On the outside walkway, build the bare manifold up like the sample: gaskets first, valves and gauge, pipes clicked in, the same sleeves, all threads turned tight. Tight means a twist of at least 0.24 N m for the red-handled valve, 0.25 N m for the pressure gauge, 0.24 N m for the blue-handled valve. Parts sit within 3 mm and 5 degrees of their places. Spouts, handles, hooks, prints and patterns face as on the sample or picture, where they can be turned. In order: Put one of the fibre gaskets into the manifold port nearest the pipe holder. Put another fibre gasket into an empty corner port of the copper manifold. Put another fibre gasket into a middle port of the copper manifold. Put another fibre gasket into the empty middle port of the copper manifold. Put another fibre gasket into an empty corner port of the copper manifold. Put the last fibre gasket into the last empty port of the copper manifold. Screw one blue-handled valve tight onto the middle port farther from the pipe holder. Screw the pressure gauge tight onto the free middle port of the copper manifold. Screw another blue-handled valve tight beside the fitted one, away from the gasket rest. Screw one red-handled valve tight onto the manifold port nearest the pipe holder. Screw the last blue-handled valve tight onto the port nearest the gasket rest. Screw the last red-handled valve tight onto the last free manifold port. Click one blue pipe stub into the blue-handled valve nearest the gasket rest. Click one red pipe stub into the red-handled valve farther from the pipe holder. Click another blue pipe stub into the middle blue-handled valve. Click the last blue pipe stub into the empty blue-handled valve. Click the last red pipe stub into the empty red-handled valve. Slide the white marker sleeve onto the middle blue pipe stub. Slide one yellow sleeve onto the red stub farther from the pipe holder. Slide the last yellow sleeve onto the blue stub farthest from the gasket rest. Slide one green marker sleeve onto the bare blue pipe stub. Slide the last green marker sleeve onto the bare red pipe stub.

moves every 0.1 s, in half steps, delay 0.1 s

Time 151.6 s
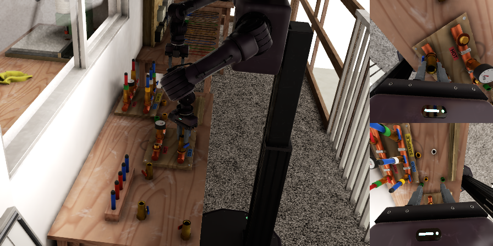C531 R502714729500600500600500490046e557622770 L513748625500600500433500574025e503649557

L499502498500610500500
L499502498500610500500e478468521
L498502499500610500500
L498502499500612500500
L498502499500612500500
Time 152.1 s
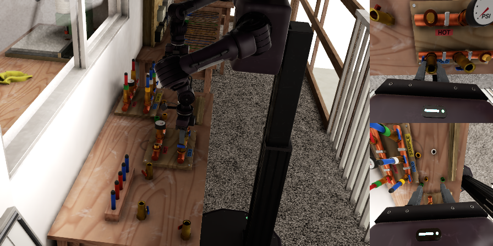C531 R502714729500600500600500490046e557622770 L513748625500600500530500595025e498641562

L500502500500612500500
L500502500500610500500
L500502500500610500500e490482520
L500502500500610500500e496494507
L500502500500612500500e499500502
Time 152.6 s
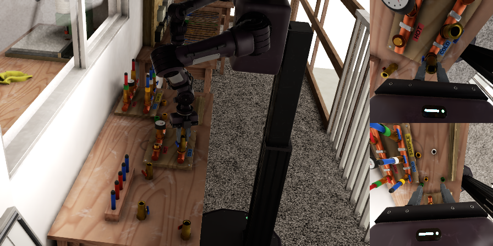C531 R502714729500600500600500490046e557622770 L512748625500600500598500521025e494634568

L500502500500612500500e500502500
L500502500500610500500e499500502
L500502500500604500512e498498506
L500502500500566500500
hold
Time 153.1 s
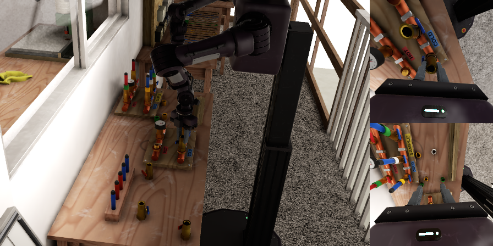C531 R502714729500600500600500490046e557622770 L512748625500600500572500430025e494634568

hold
hold
hold
L504500499500492500500
L504500499500452500500
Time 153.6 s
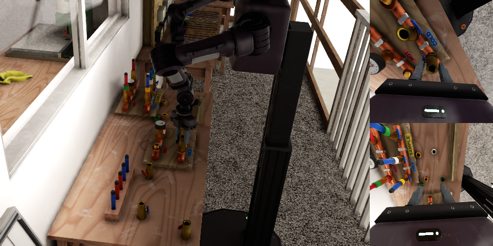C531 R502714729500600500600500490046e557622770 L512748625500600500570500428037e493633569

L502500499500408500500
L502500499500388500500
L501500498500384500500
L501502498500384500500
L502502499499384502500
